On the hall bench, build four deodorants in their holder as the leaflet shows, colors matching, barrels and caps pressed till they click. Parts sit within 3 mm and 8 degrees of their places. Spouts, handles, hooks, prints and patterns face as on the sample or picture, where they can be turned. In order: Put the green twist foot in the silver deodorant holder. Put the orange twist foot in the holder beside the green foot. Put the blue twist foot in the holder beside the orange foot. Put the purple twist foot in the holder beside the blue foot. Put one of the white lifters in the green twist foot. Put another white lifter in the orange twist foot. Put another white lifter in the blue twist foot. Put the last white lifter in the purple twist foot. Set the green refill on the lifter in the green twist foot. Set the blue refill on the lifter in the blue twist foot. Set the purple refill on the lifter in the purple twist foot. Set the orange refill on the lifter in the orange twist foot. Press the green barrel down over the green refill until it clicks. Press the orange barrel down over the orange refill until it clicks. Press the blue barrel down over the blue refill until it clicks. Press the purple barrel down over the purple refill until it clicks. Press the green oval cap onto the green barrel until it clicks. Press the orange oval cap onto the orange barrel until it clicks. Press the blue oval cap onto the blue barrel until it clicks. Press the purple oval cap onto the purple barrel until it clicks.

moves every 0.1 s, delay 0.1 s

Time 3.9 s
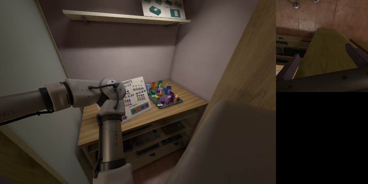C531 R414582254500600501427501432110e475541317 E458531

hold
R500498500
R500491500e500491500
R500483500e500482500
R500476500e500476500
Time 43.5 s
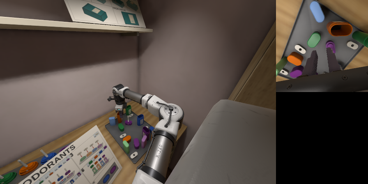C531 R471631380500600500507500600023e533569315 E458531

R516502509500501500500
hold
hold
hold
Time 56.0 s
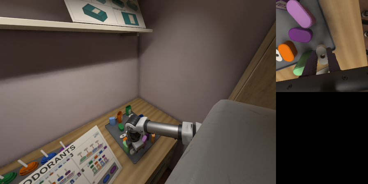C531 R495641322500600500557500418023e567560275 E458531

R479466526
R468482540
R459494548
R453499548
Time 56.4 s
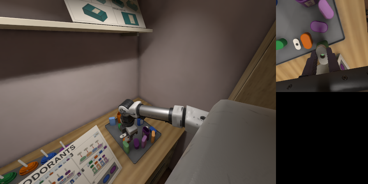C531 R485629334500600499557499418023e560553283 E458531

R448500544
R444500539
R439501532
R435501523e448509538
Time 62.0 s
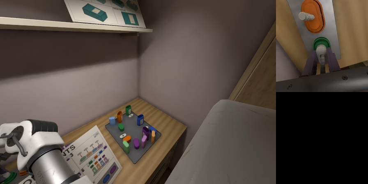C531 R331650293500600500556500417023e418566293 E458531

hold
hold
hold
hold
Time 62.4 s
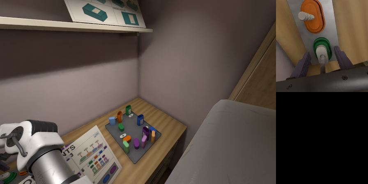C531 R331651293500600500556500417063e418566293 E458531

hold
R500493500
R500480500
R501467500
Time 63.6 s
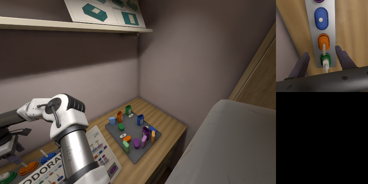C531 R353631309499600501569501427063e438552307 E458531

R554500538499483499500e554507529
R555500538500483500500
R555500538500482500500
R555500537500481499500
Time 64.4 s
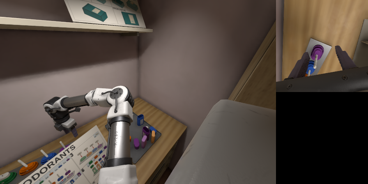C531 R399631340500600500596500472063e482553323 E458531

R558500531500480500500
R559500529500481499500
R560500527501482499500
R562500523501482500500
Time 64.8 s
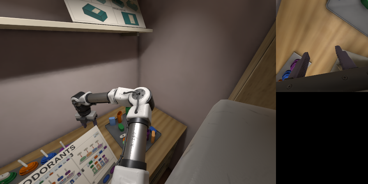C531 R423631353500600500600500500063e503553322 E458531

R564500519500483500500
R565501511500484499500
R565501501500486499500
R562502492500487500500
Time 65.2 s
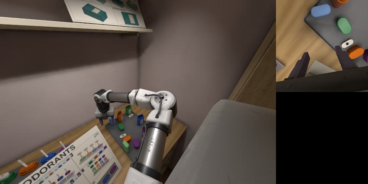C531 R450631359500600500597500523063e524554316 E458531

R557506488500489500500
R543517489500492499500
R523530493499496499500e517516493
R508537497
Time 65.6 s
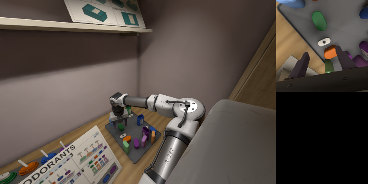C531 R471635355500600501593500537063e541555305 E458531

R502535499
R501525500
R500512500
hold
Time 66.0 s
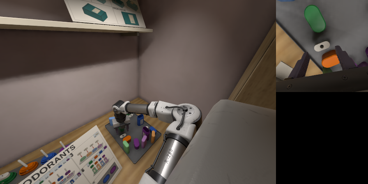C531 R472648354500600500593500537063e543562307 E458531

hold
R500513499500499500500
R500525498
R500529498
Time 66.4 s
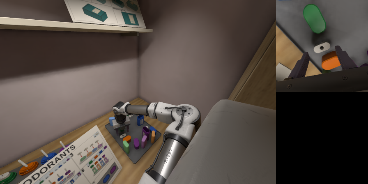C531 R472651354500600500593500538063e543563307 E458531

R500522500
R500513500
hold
hold
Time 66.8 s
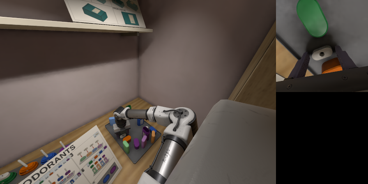C531 R472659354500600500593500538063e542568309 E458531

hold
R500499500500500500482
hold
hold
hold
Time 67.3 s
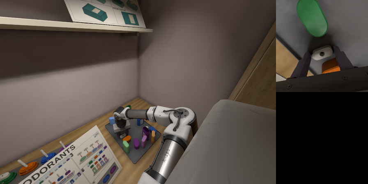C531 R472659354500600500593500538049e542568309 E458531

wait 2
R500493501
R500480501
R499462500
R496446501
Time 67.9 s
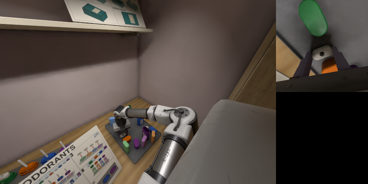C531 R472655354500600500593500538048e543566308 E458531

R488442503
R478450505500499500500
R465466508
R452483511
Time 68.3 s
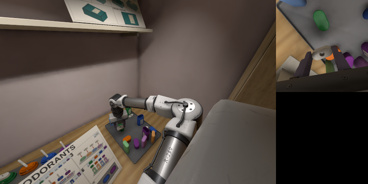C531 R467634355500600500592500538048e540555307 E458531

R442495509
R436500503
R433500495
R433500487500499501500
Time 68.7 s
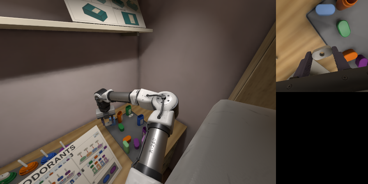C531 R445629358500600500592500539048e522554317 E458531

R435500481
R436500477500499500500
R437500473501499500500
R439500469
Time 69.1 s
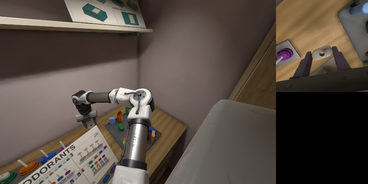C531 R417629352500600499592500540048e501556323 E458531

R441500467
R442500465500499501500
R443500463
R444500461
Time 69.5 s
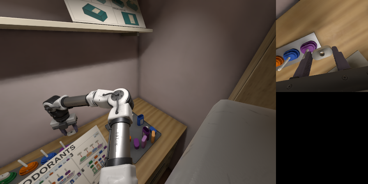C531 R392629338500600500591500541048e480556324 E458531

R445500460
R446500459500499500500
R447501458
R448502458
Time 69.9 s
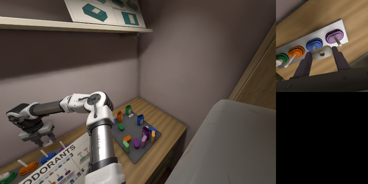C531 R369629322500600500591500541048e458558320 E458531

R454502463
R465502471
R478501482
R491500492
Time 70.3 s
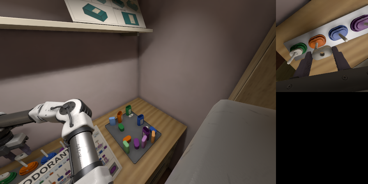C531 R350630306501600500591499542048e439561311 E458531

hold
hold
hold
R499503500500499500500
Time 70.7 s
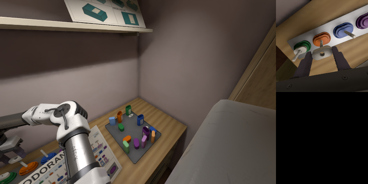C531 R348630304500600500591500542048e437561310 E458531

R499506500
R499509500500499500500
R500512500
R500519500
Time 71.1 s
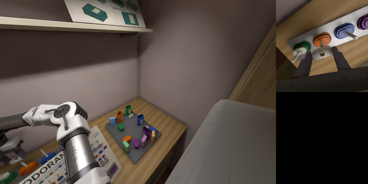C531 R348632304500600500590500543048e437563310 E458531

R500526500
R500531500
R500531500
R500525501
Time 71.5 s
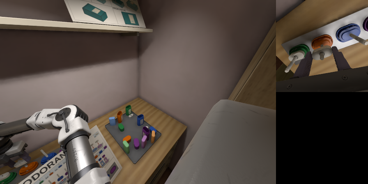C531 R348642304500600500590500543048e436567311 E458531

R501518501
R500509500
hold
hold
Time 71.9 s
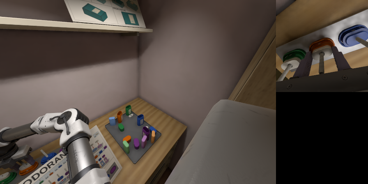C531 R348650305500600500590500543048e435571311 E458531

R500502500499500500510
R500502500499500500508
hold
hold
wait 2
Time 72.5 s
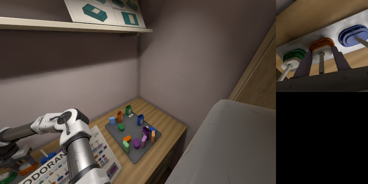C531 R347650305500600500590500543048e435572311 E458531

hold
hold
R500492500
R500480500
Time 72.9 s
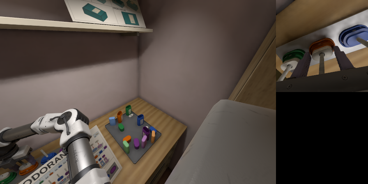C531 R348651304500600500590500543056e435572311 E458531

R501467500
R501458501
R509460507500498500500
R521471518500494500500
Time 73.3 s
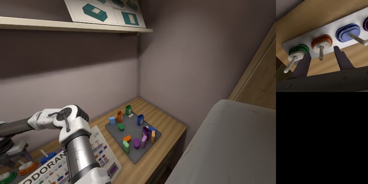C531 R348639305500600500590500543056e437566311 E458531

R534485531500491500500
R544495539500487500500
R550499542500484500500
R553500542500482499500
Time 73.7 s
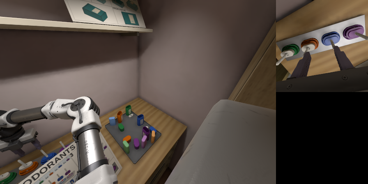C531 R360630316499600500584500554056e450560317 E458531

R554500540500481499500
R555501539500480499500
R556501537500478500500
R557500535500477500500
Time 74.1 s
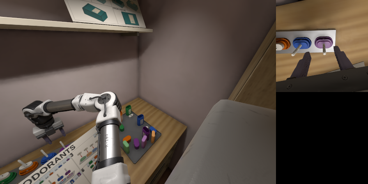C531 R383630333500600500567500575056e472559324 E458531

R558500533500476500500
R559501532500475499500
R560501530500474499500
R561500528500474499500
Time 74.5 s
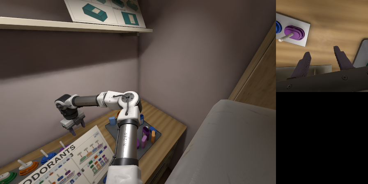C531 R407631346499600500537500593056e494560326 E458531

R562500525500474500500
R562500523500474500500
R563500522500475500500
R564500520500475499500
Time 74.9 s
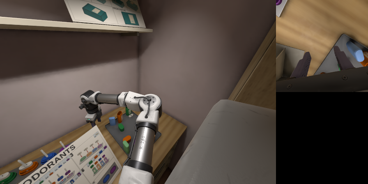C531 R433631357499600500501500600056e515562322 E458531

R565501517500475499500
R565500515500476499500
R566500513500477500500
R566500512500478500500
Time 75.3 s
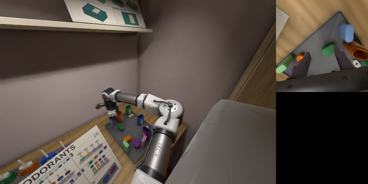C531 R460631365500600500466500594056e533564314 E458531

R567502510500480500500
R567503507500481499500
R566505505500483499500
R565506503500485499500
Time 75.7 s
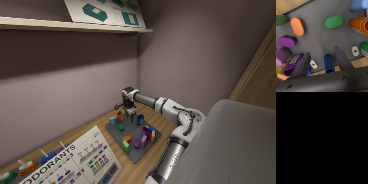C531 R487631369500600500440500580056e549566303 E458531

R558507502500488500500
R545506502500492500500
R527504501
R511502500
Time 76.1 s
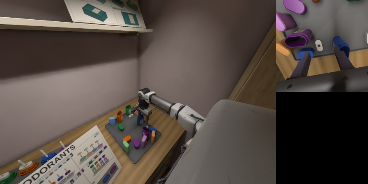C531 R511634370499600500427500568056e558569293 E458531

R502500500
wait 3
R500500500500500500481
hold
hold
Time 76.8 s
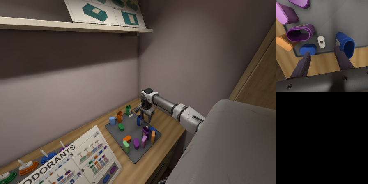C531 R514634370500600500426500568056e559569292 E458531

hold
hold
hold
R500503500
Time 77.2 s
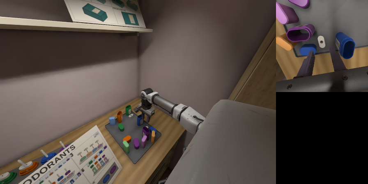C531 R514634370500600500426500568037e559569292 E458531

R500516499
R501531497500501500500
R501545498
R501551499
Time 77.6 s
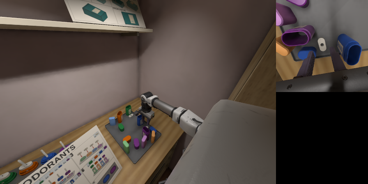C531 R514643369500600500427500568037e559572292 E458531

R500543500e501525504
R500529500
R500514500501501499500
hold
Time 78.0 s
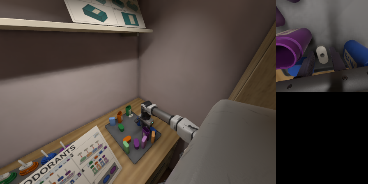C531 R514659369500600500427500569037e559582293 E458531

R500499500500500500500
hold
hold
R500500500500500500482
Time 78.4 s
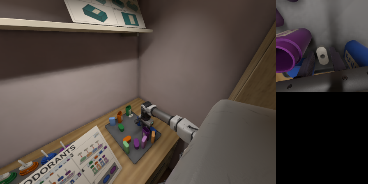C531 R514659369500600500427500569037e559583293 E458531

hold
hold
hold
R500498500
